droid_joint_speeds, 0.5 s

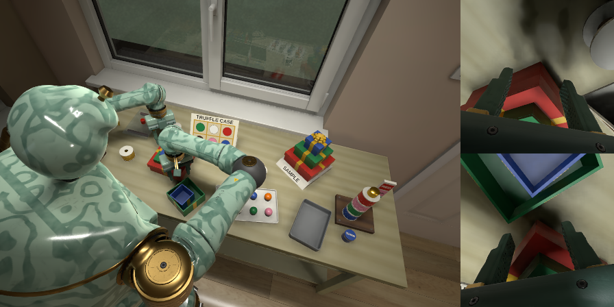R joints 96 3 -101 100 111 -97 65, 396 51 49, -1 -2 -100, -89 47 0, 58. L joints 60 43 -49 99 119 -122 -31, 490 222 49, -13 -23 -96, 89 -46 -1, 58. Torso joints 237. Base. Camera 78 -370 853, 52 32 -79, 59 -81 6

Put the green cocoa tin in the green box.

[0.29, 0.28, 0.08, 0.41, 0.27, -0.06, 0.29, 0.78, 0.17, 0.23, 0.01, -0.10, 0.10, 0.01, 0.25, 0.31, 0.000, 0.000, 0.000, 0.000]
